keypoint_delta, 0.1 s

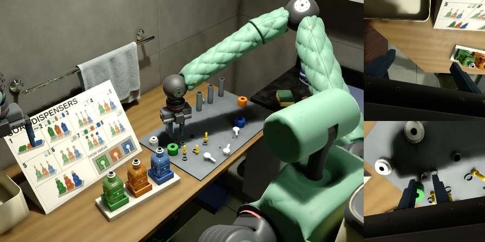R -28 890 1132, 0 100 0, 93 0 36, 32. L -456 639 741, 0 100 0, 80 0 61, 110. Camera 1776, 0 59 81, 100 1 0

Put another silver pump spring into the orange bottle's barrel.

R500503500 L500500500500500500501500500
